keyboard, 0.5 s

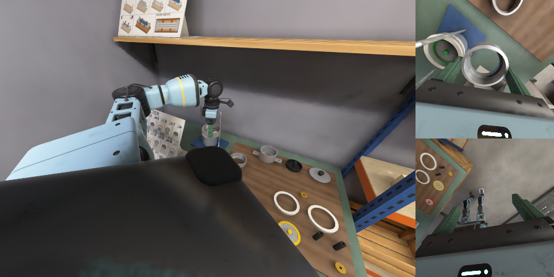R 459 116 -151, 1 100 0, 44 -1 -90, 110. L 21 396 586, 1 100 0, -14 0 -99, 89. Base. Head 64 38. Camera 599, 0 62 79, 100 0 0

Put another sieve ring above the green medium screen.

L> a13 r3 w80 e1 x8
